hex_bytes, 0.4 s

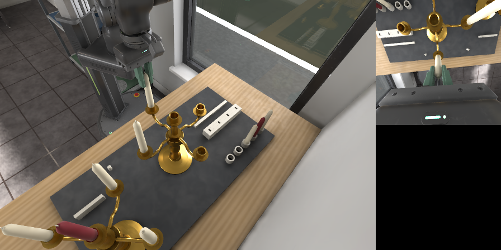R -104 396 419, 3 100 -3, -72 0 -69, 16. Camera 742, 3 83 56, 100 -4 0

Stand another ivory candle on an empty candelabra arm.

8587FB8047F57607FFAB8
